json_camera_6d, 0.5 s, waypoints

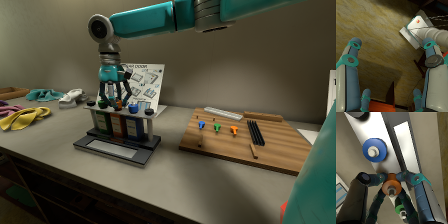R -175 -29 455, 0 92 40, -100 3 -7, 25, tips 0 -19 123, 19 0 123, 0 19 122, -20 0 123. L -403 -52 -151, 0 92 39, 70 -28 66, 126, tips 0 73 123, 73 0 123, 0 -73 123, -73 0 123. Base. Head -46 23. Camera 1112, 0 -92 -39
{"right": {"position": [-0.175, -0.029, 0.455], "rotation": [0.079, 0.395, -0.915, -0.997, 0.027, -0.075], "gripper": 0.025, "thumb": [0.000, -0.019, 0.123], "index": [0.019, 0.000, 0.123], "middle": [0.000, 0.019, 0.122], "ring": [-0.020, 0.000, 0.123]}, "left": {"position": [-0.403, -0.052, -0.151], "rotation": [-0.714, -0.273, 0.645, 0.700, -0.281, 0.656], "gripper": 0.126, "thumb": [0.000, 0.073, 0.123], "index": [0.073, 0.000, 0.123], "middle": [0.000, -0.073, 0.123], "ring": [-0.073, 0.000, 0.123]}, "base": [0.000, 0.000, 0.000], "head": [-0.797, 0.404]}

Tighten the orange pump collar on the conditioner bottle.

{"right": {"position": [-0.175, -0.030, 0.455], "rotation": [-0.881, 0.183, -0.436, -0.473, -0.350, 0.809], "gripper": 0.010, "thumb": [0.000, -0.006, 0.116], "index": [-0.001, 0.000, 0.113], "middle": [0.000, 0.000, 0.112], "ring": [0.000, 0.000, 0.112]}, "left": {"position": [-0.403, -0.053, -0.151], "rotation": [-0.714, -0.273, 0.644, 0.700, -0.281, 0.657], "gripper": 0.126, "thumb": [0.000, 0.073, 0.123], "index": [0.073, 0.000, 0.123], "middle": [0.000, -0.073, 0.123], "ring": [-0.073, 0.000, 0.123]}, "base": [0.000, 0.000, 0.000], "head": [-0.794, 0.403]}
